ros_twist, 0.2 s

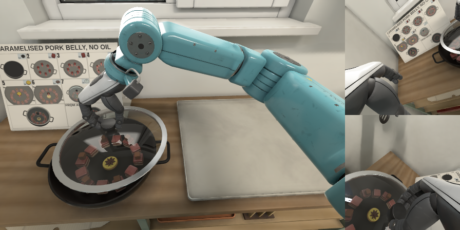R 532 -12 167, 0 0 -100, 50 87 0, 30, tips 15 23 124, 21 68 126, 4 67 125. L 411 330 263, 0 1 -100, -100 0 0, 96, tips 15 12 123, 21 -106 124, 4 -106 125. Base. Head -26 42. Camera 219 -36 436, 67 -32 -66, -43 -90 0

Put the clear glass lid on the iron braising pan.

right_twist: {linear: {x: 0.006, y: 0.092, z: -0.009}, angular: {x: -0.03, y: -0.02, z: 0.07}}
right_gripper: {position: 0.015}
right_thumb: {thumb_x: 0.000, thumb_y: 0.000, thumb_z: 0.000}
right_index: {index_x: 0.000, index_y: 0.000, index_z: 0.000}
right_middle: {middle_x: 0.000, middle_y: 0.000, middle_z: 0.000}
left_twist: {linear: {x: 0.000, y: 0.000, z: 0.000}, angular: {x: 0.00, y: 0.00, z: 0.00}}
left_gripper: {position: 0.096}
left_thumb: {thumb_x: 0.000, thumb_y: 0.000, thumb_z: 0.000}
left_index: {index_x: 0.000, index_y: 0.000, index_z: 0.000}
left_middle: {middle_x: 0.000, middle_y: 0.000, middle_z: 0.000}
cmd_vel: {linear: {x: 0.000, y: 0.000}, angular: {z: 0.00}}
head: {pan: 0.00, tilt: 0.00}
